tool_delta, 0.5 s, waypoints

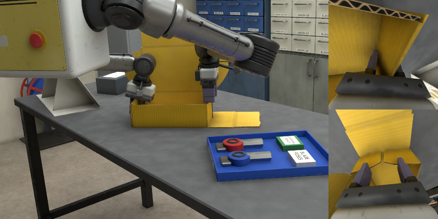R 133 395 1471, 0 100 0, -21 0 -98, 66. L -129 447 1526, -25 97 5, -95 -25 20, 27. Base. Camera 484, -2 28 96, 100 7 0

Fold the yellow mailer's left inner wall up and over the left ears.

R498504508500500500501 L502502513496500500499
